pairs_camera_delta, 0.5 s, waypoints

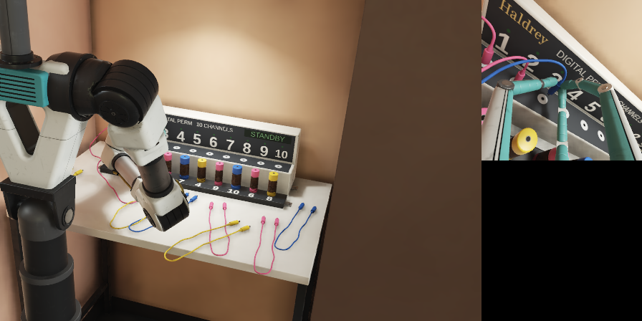R -280 -108 1854, 26 -10 96, 96 2 -26, 4, tips 0 -16 197, 2 2 197, -5 4 199. Base. Camera 864, 8 -90 -43

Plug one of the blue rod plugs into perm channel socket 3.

position x=-2 y=+12 z=+7 rotation rx=+0.5 ry=+0.4 rz=-0.8 grip=+13 thumb thumb_x=+0 thumb_y=+17 thumb_z=-6 index index_x=-19 index_y=-12 index_z=-10 middle middle_x=+24 middle_y=-15 middle_z=-13 | base forward=+0 left=+0 turn_left=+0.0
